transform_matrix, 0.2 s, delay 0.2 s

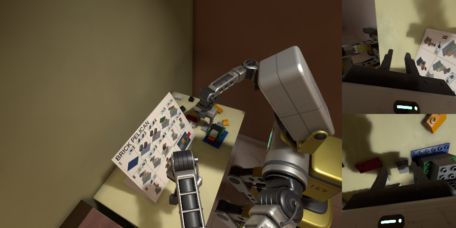R 420 -153 40, 0 0 -100, -100 10 0, 64. L 331 280 171, 0 0 -100, 99 -10 0, 33. Base. Camera 206 495 851, 38 -56 -73, -87 -49 -8
right matrix: -0.097 -0.995 -0.002 0.420 -0.995 0.097 -0.001 -0.153 0.001 0.002 -1.000 0.040; gripper: 0.064
left matrix: 0.102 0.995 -0.003 0.331 0.995 -0.102 -0.001 0.280 -0.001 -0.003 -1.000 0.171; gripper: 0.033
base: 0.000 0.000 0.000

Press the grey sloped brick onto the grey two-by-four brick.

right matrix: -0.097 -0.995 -0.002 0.422 -0.995 0.097 -0.002 -0.152 0.002 0.002 -1.000 0.019
